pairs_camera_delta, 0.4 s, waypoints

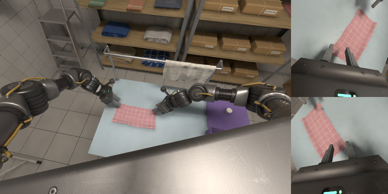R 65 67 813, -55 28 78, 53 -61 59, 38. L -169 29 834, 57 46 68, 20 72 -66, 38. Base. Head -12 60. Camera 796, 0 -50 -87

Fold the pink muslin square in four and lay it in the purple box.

R: position x=+7 y=-10 z=-23 rotation rx=-0.1 ry=+0.0 rz=+0.0 | L: position x=-8 y=-13 z=-22 | base forward=+0 left=+0 turn_left=+0.0 | head pan=-0.1 tilt=-0.1
